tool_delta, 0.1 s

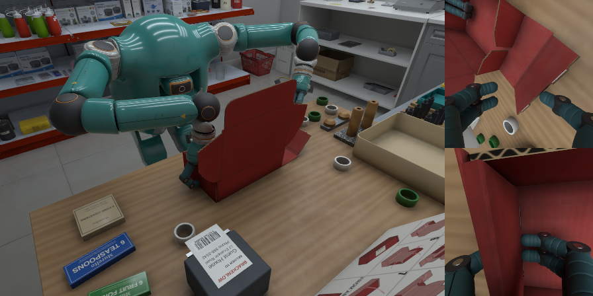R -71 534 576, -11 99 -10, 80 14 58, 5, tips 0 -13 127, 12 10 128, -12 10 128. L 221 449 780, -21 81 -54, 29 58 76, 59, tips 0 38 137, 12 -38 139, -12 -38 138. Base. Camera 1335, -1 58 82, 100 2 0

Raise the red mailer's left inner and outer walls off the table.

R501501513502501500495t500509496i500495499m500494498 L494523513511504504501t500500500i500500500m500500500 B500500500
